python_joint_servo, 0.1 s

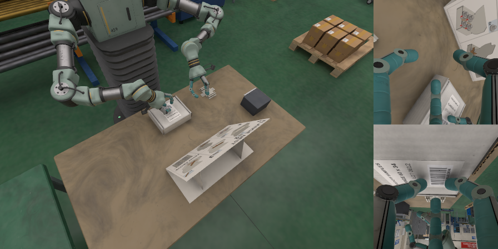R joints 68 30 -81 97 103 -68 -69, 502 3 78, 4 56 -83, -87 42 24, 31, tips 0 -24 147, 21 12 147, -19 11 146. L joints 69 50 -91 122 44 -77 -73, 565 197 107, 74 -12 -66, 67 3 74, 60, tips 0 38 147, 33 -19 147, -33 -19 147. Torso joints 401. Base. Camera 1013 -294 846, -39 34 -85, 60 80 4
right.servo_j([1.193, 0.519, -1.422, 1.698, 1.790, -1.191, -1.206])
right.gripper.move(0.031)
right.move_thumb(0.000, -0.024, 0.147)
right.move_index(0.021, 0.012, 0.147)
right.move_middle(-0.019, 0.011, 0.146)
left.servo_j([1.203, 0.880, -1.588, 2.127, 0.760, -1.346, -1.269])
left.gripper.move(0.060)
left.move_thumb(0.000, 0.038, 0.147)
left.move_index(0.033, -0.019, 0.147)
left.move_middle(-0.033, -0.019, 0.147)
torso.move(0.401)
base.move(0.000, 0.000, 0.000)

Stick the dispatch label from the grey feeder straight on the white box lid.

right.servo_j([1.230, 0.567, -1.412, 1.746, 1.841, -1.219, -1.194])
right.move_thumb(0.000, -0.023, 0.147)
right.move_middle(-0.020, 0.012, 0.147)
left.servo_j([1.203, 0.880, -1.588, 2.128, 0.760, -1.348, -1.268])
left.gripper.move(0.059)
left.move_thumb(0.000, 0.037, 0.147)
left.move_index(0.032, -0.018, 0.147)
left.move_middle(-0.032, -0.018, 0.147)
